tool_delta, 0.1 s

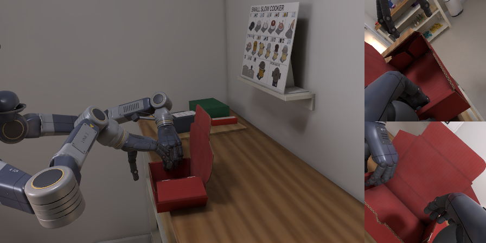R -120 435 1030, 20 97 12, 88 -23 41, 82, tips 15 -3 125, 21 96 126, 4 93 126, -12 93 123, -29 94 107. L -87 510 1219, 2 100 -7, -19 7 98, 8, tips 15 -33 125, 21 -55 126, 4 -55 126, -12 -58 122, -28 -60 109. Base. Camera 1421, -2 28 96, 100 6 0

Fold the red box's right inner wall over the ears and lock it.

R460494488480508477514t500491498i500507499m500513499r500512499l500510495 L500499500500500500492t502482493i500508496m501504497r500507500l500507500 B500500500
